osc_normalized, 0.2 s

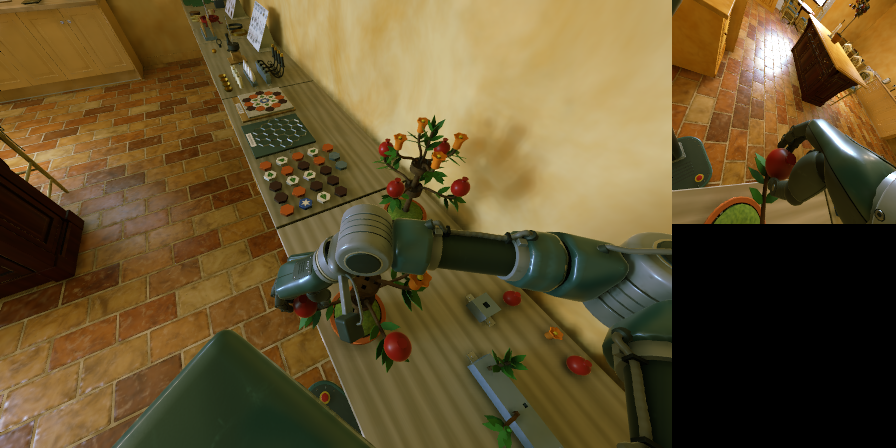R 216 180 1135, 2 -4 -100, -52 85 -5, 44, tips 15 18 124, 24 76 126, 6 77 126, -11 43 56, -22 41 51. Base. Camera 115 41 1595, 50 34 -79, 56 -83 0

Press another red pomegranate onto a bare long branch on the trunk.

[0.000, 0.000, 0.000, 0.000, 0.000, 0.000, 0.01, 0.002, -0.014, 0.000, 0.001, 0.023, -0.003, 0.000, 0.014, 0.001, 0.000, 0.000, 0.000, 0.000, 0.000, 0.000, 0.000, 0.000, 0.000]
